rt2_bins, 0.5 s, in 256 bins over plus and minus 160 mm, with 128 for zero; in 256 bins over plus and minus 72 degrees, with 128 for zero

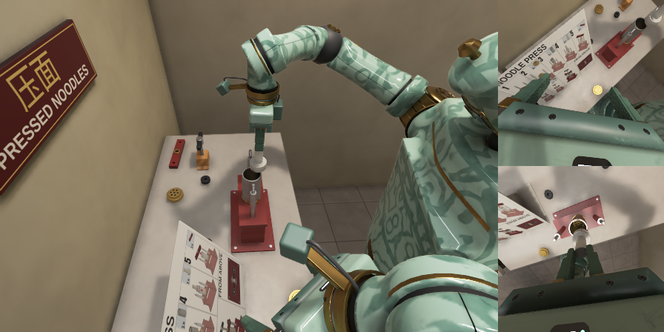R 485 -99 337, 1 0 -100, 16 -99 0, 21. L 388 249 378, 44 -29 -85, -62 -78 -5, 110. Base. Camera 413 368 734, 14 -69 -71, -98 -21 0

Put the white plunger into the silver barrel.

0 139 134 123 128 129 128 224 128 128 128 128 128 128 0 128 128 128
